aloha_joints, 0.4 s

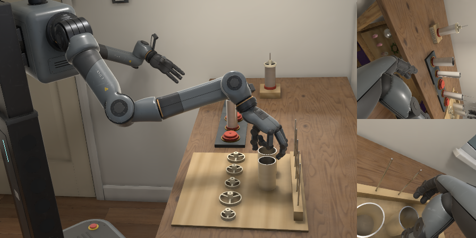R joints 1 41 30 80 8 -76 46, 398 -745 132, -1 0 -100, 26 -97 -1, 67, tips 17 5 124, 27 88 125, 6 88 124, -13 40 66. L joints 42 34 -49 38 -43 67 -161, 632 95 137, -33 -94 3, -68 26 68, 96, tips 17 13 122, 29 -106 123, 6 -107 125, -18 -107 121. Torso joints 680. Base. Camera -513 -1656 821, 50 76 -41, 81 -58 -8
[0.736, 0.585, -0.855, 0.670, -0.745, 1.168, -2.819, 1.00, 0.017, 0.013, 0.122, 0.029, -0.106, 0.123, 0.006, -0.107, 0.125, -0.018, -0.107, 0.121, 0.021, 0.707, 0.527, 1.399, 0.143, -1.328, 0.797, 0.70, 0.017, 0.005, 0.124, 0.027, 0.088, 0.125, 0.006, 0.088, 0.124, -0.013, 0.040, 0.066, 0.680, 0.000, 0.000, 0.000]

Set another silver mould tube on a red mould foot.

[0.736, 0.585, -0.855, 0.672, -0.746, 1.167, -2.818, 1.00, 0.017, 0.013, 0.122, 0.029, -0.106, 0.123, 0.006, -0.107, 0.125, -0.018, -0.107, 0.121, 0.018, 0.707, 0.527, 1.392, 0.140, -1.318, 0.797, 0.70, 0.017, 0.005, 0.124, 0.027, 0.088, 0.124, 0.006, 0.088, 0.124, -0.013, 0.041, 0.066, 0.680, 0.000, 0.000, 0.000]
